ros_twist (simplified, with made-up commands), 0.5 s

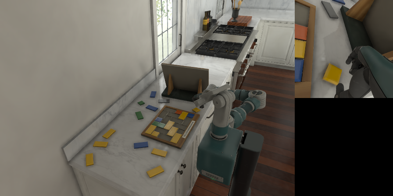R 349 -604 43, 1 1 -100, 87 -49 1, 33, tips 16 14 109, 15 80 110, 6 44 74, -10 40 66, -22 39 59. Base. Camera -98 814 1110, 45 -70 -55, -86 -51 -6

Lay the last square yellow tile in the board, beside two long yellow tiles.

twist: {linear: {x: 0.002, y: -0.011, z: -0.081}, angular: {x: -0.02, y: 0.00, z: 0.13}}
gripper: {position: 0.034}
thumb: {thumb_x: 0.000, thumb_y: -0.002, thumb_z: -0.001}
index: {index_x: 0.000, index_y: 0.000, index_z: 0.000}
middle: {middle_x: 0.000, middle_y: 0.000, middle_z: 0.000}
ring: {ring_x: 0.000, ring_y: 0.000, ring_z: 0.000}
little: {little_x: 0.000, little_y: 0.000, little_z: 0.000}
cmd_vel: {linear: {x: 0.000, y: 0.000}, angular: {z: 0.000}}
